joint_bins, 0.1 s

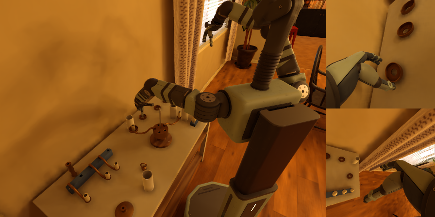R joints 148 -7 56 54 73 -38 -30, 554 -12 1332, 0 0 -100, 100 0 0, 81, tips 13 -11 103, 20 89 104, 5 90 105, -9 34 55. L joints 95 38 17 57 -3 -8 -41, 614 437 835, -1 1 -100, -100 0 1, 70, tips 12 2 105, 20 -80 105, 5 -80 105, -8 -34 55. Torso joints 792. Base. Camera -432 515 1642, 78 -18 -60, -25 -97 -2

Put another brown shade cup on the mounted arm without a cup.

128 128 128 128 128 128 128 255 128 128 128 128 128 128 128 128 128 128 128 128 117 125 131 118 125 127 130 223 128 128 128 128 128 128 128 128 128 128 128 128 128 128 128 128
